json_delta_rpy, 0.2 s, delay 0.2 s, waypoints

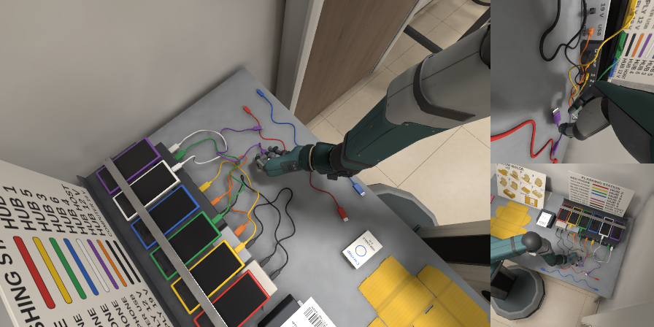R 552 323 34, 76 -12 -64, 16 99 0, 14, tips 16 26 125, 15 66 125, 6 43 75. Base. Camera 372 502 719, 27 -16 -95, -64 -77 -5

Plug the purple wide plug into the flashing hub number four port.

{"arm": {"position": {"x": 6.1, "y": -3.3, "z": -17.2}, "rotation": {"roll": -0.7, "pitch": -2.9, "yaw": 1.0}, "thumb": {"thumb_x": -0.1, "thumb_y": 0.0, "thumb_z": 0.0}, "index": {"index_x": -0.2, "index_y": 0.3, "index_z": 0.0}, "middle": {"middle_x": -0.4, "middle_y": 0.4, "middle_z": -0.7}}}
